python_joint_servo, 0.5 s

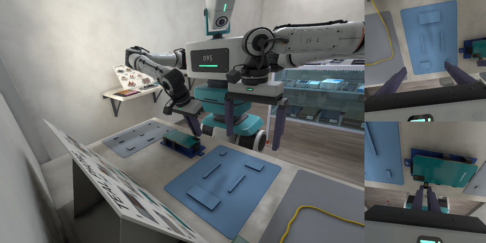R joints 99 4 -105 91 122 -79 80, 307 47 50, -38 0 -93, -1 -100 0, 13. L joints 114 71 -104 125 102 -93 53, 352 298 123, 0 0 -100, -1 -100 0, 128. Torso joints 342. Base. Camera 798 489 393, -63 -67 -40, -70 71 -10
right.servo_j([1.734, 0.065, -1.832, 1.584, 2.129, -1.371, 1.399])
right.gripper.move(0.013)
left.servo_j([1.998, 1.242, -1.808, 2.190, 1.780, -1.630, 0.926])
left.gripper.move(0.128)
torso.move(0.342)
base.move(0.000, 0.000, 0.000)

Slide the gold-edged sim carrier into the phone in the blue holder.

right.servo_j([1.729, 0.063, -1.830, 1.557, 2.129, -1.385, 1.380])
right.gripper.move(0.007)
